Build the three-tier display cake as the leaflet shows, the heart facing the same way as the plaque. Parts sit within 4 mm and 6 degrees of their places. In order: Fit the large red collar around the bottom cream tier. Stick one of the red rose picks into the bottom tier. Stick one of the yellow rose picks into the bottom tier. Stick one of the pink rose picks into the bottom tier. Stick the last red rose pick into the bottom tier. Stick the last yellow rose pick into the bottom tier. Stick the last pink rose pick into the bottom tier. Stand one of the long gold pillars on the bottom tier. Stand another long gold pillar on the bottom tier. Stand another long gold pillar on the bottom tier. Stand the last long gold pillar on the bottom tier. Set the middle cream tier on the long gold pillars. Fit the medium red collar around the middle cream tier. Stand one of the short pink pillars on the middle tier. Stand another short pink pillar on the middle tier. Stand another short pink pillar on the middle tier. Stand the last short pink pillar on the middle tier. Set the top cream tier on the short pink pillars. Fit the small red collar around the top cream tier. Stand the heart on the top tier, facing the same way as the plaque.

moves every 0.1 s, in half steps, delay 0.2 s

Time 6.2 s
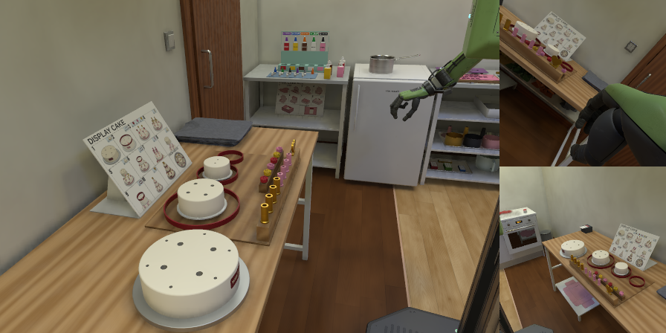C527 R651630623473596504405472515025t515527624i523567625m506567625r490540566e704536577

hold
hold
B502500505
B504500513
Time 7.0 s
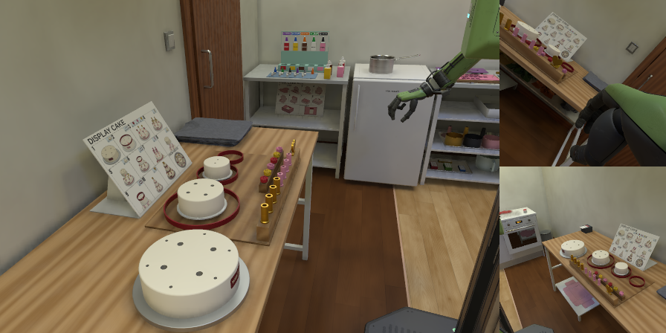C527 R646631624472596504405472512026t515526624i523567626m506567625r490540566e700537579

B520501560
B521501564
B522501573
B523501578
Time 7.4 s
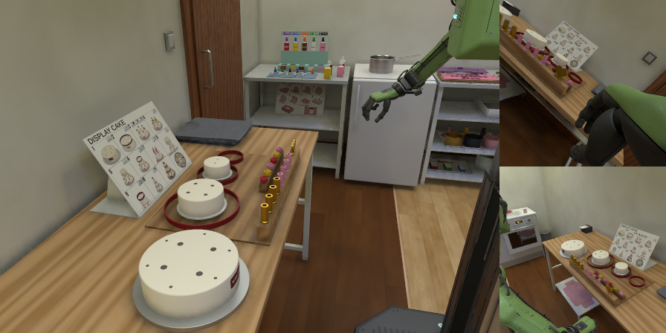C527 R617630623472596500404472499026t515526624i523567626m506567625r490540566e677536587

B525501583
B527501586
R496500497 B528501588
B528501589
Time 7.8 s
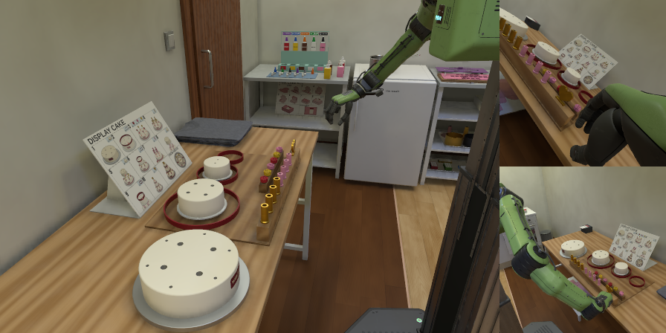C527 R576630615473596494406472478026t515526624i523567626m506567625r490540566e642536592

B528501588
B528501587
B527501584
B525501579
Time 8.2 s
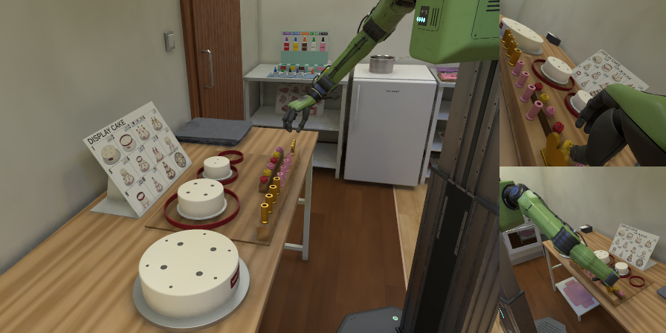C527 R531631594476596488414473456026t515526624i523567626m506567625r490540566e603536588

B523501572
B521501566
B518501557
R504498502 B515500548
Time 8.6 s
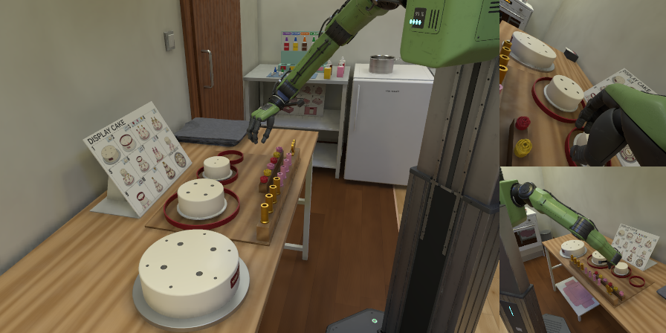C527 R498630568479596482426472439026t515526624i523567626m506567625r490540566e568536577

B513500539
B510500529
B507500519
hold
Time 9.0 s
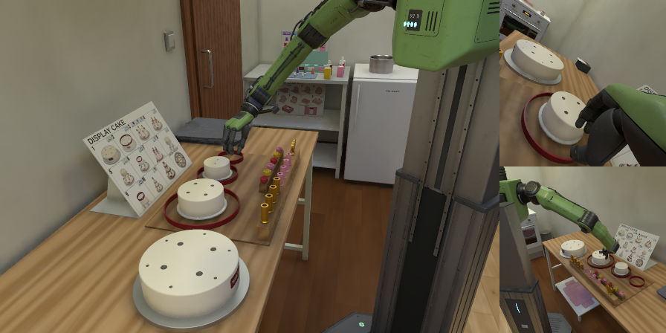C527 R479630547481596480436472428026t515526624i523567626m506567625r490540566e547536566

R502500502
hold
hold
hold
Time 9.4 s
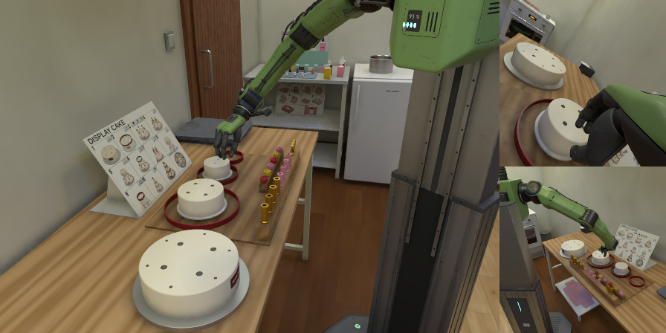C527 R474631541482596479439473426026t515526624i523567626m506567625r490540566e541536563

hold
hold
hold
hold
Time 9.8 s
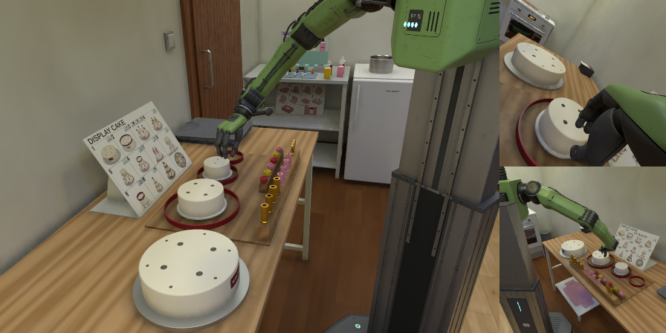C527 R475631541482596479438472426026t515526624i523567626m506567625r490540566e542537563

R506518491500508500500
R510536482500518500500
R511550474500524500500
R512556472500526500500
